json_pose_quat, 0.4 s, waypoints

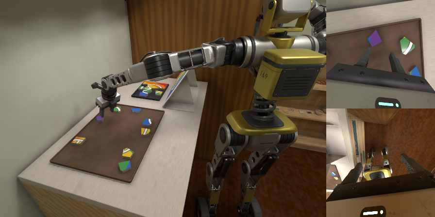R 321 -118 1258, 0 0 -100, 0 -100 0, 110. L 119 750 920, 26 28 -93, 74 -67 0, 52. Base. Camera -667 501 1441, 84 -5 -54, -6 -100 0
{"right": {"position": [0.321, -0.118, 1.258], "rotation": [0.001, -1.000, 0.001, 0.001], "gripper": 0.110}, "left": {"position": [0.119, 0.750, 0.920], "rotation": [0.077, -0.898, -0.397, -0.176], "gripper": 0.052}, "base": [0.000, 0.000, 0.000]}

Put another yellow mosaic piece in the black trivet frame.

{"left": {"position": [-0.016, 0.838, 0.919], "rotation": [0.151, -0.788, -0.558, -0.212]}}
